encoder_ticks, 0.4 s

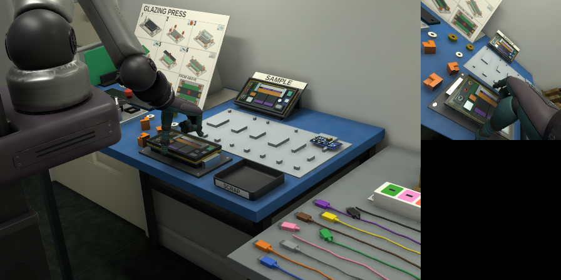R joints -55 62 -36 136 -13 -45 50, 392 94 40, 0 0 -100, 99 10 0, 72, tips 15 -12 123, 15 106 124, 6 43 73, -10 40 63, -21 39 58. Torso joints 762. Base. Camera -308 -952 617, 54 73 -42, 78 -63 -8
1423,2748,1640,3598,1903,1533,2623,72,15,-12,123,15,106,124,6,43,73,-10,40,63,-21,39,58,762,0,0,2048

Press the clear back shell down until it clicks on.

1425,2721,1630,3601,1884,1551,2621,72,15,-13,123,15,107,123,6,43,74,-10,40,65,-21,39,59,762,0,0,2048
